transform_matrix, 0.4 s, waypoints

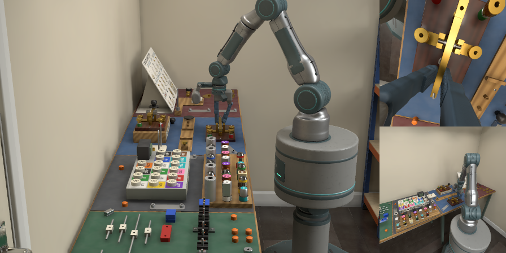R 376 -279 808, 1 1 -100, 99 -16 0, 12. Base. Camera 797 2186 1626, -11 -94 -32, -99 12 -1
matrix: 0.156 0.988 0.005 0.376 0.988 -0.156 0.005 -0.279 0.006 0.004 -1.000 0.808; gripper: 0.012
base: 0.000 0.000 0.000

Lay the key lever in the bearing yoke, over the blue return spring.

matrix: 0.156 0.988 0.004 0.375 0.988 -0.156 0.006 -0.279 0.007 0.003 -1.000 0.807; gripper: 0.028
